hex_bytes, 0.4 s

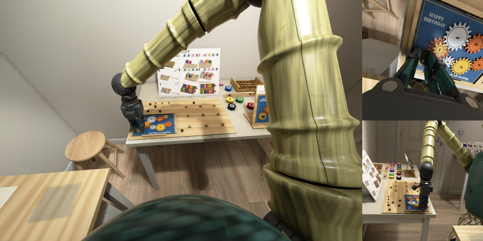R -211 465 428, 1 100 -1, 100 -1 9, 20. Camera 1300, 0 70 71, 100 0 0

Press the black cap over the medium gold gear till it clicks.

7F980279F800800800D1E
